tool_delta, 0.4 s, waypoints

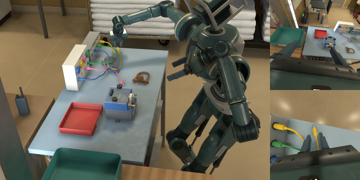R -156 1138 2022, -8 93 36, 97 0 22, 28. L 117 787 1177, -85 51 15, 24 12 96, 110. Base. Camera 1189, -2 60 80, 100 4 0

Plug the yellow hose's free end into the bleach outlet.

R499501536501500499500 L500500500 B500500500
